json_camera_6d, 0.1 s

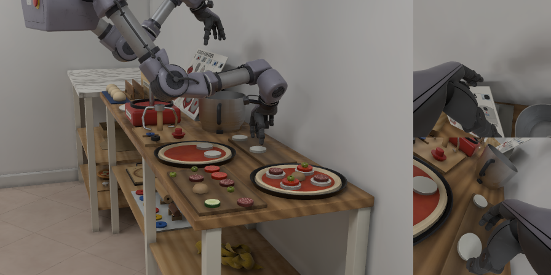R 172 0 1743, 1 96 27, -14 -27 95, 65, tips 15 6 124, 24 87 125, 5 87 125, -11 40 66, -27 38 59. L 29 -392 2098, 12 94 31, -55 32 -77, 96, tips 15 12 123, 26 -105 124, 5 -106 125, -16 -106 122, -40 -102 103. Base. Camera 512, 0 -97 -26
{"right": {"position": [0.172, 0.000, 1.743], "rotation": [-0.989, 0.046, -0.138, -0.145, -0.266, 0.953], "gripper": 0.065, "thumb": [0.015, 0.006, 0.124], "index": [0.024, 0.087, 0.125], "middle": [0.005, 0.087, 0.125], "ring": [-0.011, 0.040, 0.066], "little": [-0.027, 0.038, 0.059]}, "left": {"position": [0.029, -0.392, 2.098], "rotation": [0.826, 0.084, -0.558, -0.552, 0.323, -0.769], "gripper": 0.096, "thumb": [0.015, 0.012, 0.123], "index": [0.026, -0.105, 0.124], "middle": [0.005, -0.106, 0.125], "ring": [-0.016, -0.106, 0.122], "little": [-0.040, -0.102, 0.103]}, "base": [0.000, 0.000, 0.000]}

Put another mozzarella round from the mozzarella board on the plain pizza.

{"right": {"position": [0.173, 0.005, 1.744], "rotation": [-0.991, 0.034, -0.132, -0.136, -0.259, 0.956], "gripper": 0.066, "thumb": [0.015, 0.007, 0.124], "index": [0.024, 0.087, 0.125], "middle": [0.005, 0.087, 0.125], "ring": [-0.011, 0.040, 0.066], "little": [-0.027, 0.037, 0.059]}, "left": {"position": [0.029, -0.392, 2.098], "rotation": [0.826, 0.084, -0.558, -0.552, 0.321, -0.769], "gripper": 0.096, "thumb": [0.015, 0.012, 0.123], "index": [0.026, -0.105, 0.124], "middle": [0.005, -0.106, 0.125], "ring": [-0.016, -0.106, 0.122], "little": [-0.040, -0.102, 0.103]}, "base": [0.000, 0.000, 0.000]}
